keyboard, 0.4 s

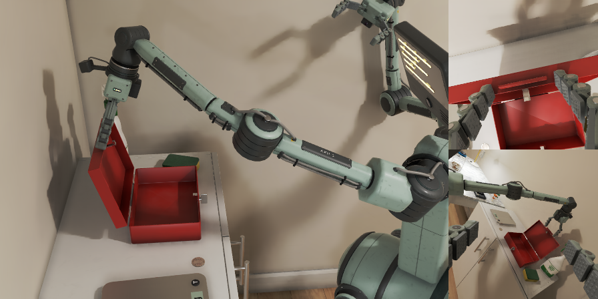R 342 416 1319, -61 12 -78, -74 -42 52, 116. L -283 579 1041, -36 93 -3, -8 0 100, 88. Camera 816, 0 51 86, 100 0 0

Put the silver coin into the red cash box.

L> d19 r9
